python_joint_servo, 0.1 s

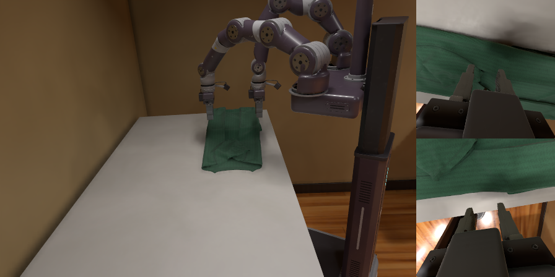R joints -26 32 31 105 0 12 -4, 360 -40 147, 1 0 -100, 50 -87 0, 43. L joints -13 59 17 60 0 44 43, 560 75 149, 0 0 -100, 50 -86 0, 41. Torso joints 828. Base. Camera -261 1256 657, 53 -74 -40, -83 -55 -8
right.servo_j([-0.452, 0.557, 0.541, 1.833, 0.002, 0.204, -0.075])
right.gripper.move(0.043)
left.servo_j([-0.229, 1.021, 0.294, 1.048, -0.002, 0.775, 0.758])
left.gripper.move(0.041)
torso.move(0.828)
base.move(0.000, 0.000, 0.000)

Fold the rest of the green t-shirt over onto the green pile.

right.servo_j([-0.443, 0.559, 0.542, 1.832, 0.016, 0.202, -0.097])
left.servo_j([-0.233, 1.030, 0.289, 1.039, -0.005, 0.783, 0.764])
base.move(-0.008, 0.014, 0.001)
